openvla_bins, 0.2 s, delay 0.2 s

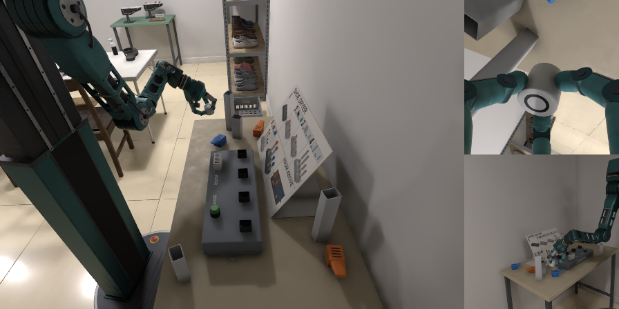R -105 -204 1128, 41 46 79, -88 -5 48, 32, tips 0 -23 151, 20 11 151, -23 13 151. Base. Camera 689, -6 -78 -62

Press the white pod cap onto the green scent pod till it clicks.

134 150 97 130 141 140 29 128 128 128 128 128 128 128 128 128 128 128 128
